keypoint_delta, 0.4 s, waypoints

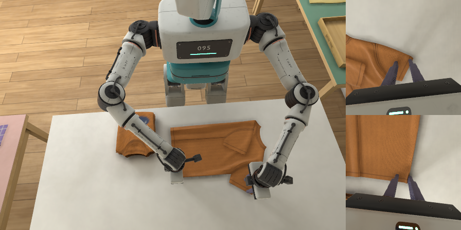R -34 985 174, 0 100 0, 6 0 -100, 34. L 274 986 118, 0 100 -1, 5 -1 -100, 38. Base. Camera 1006, -5 90 42, 100 5 0

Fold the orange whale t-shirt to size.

R500504500 L500507500500499500500499500 B500500500
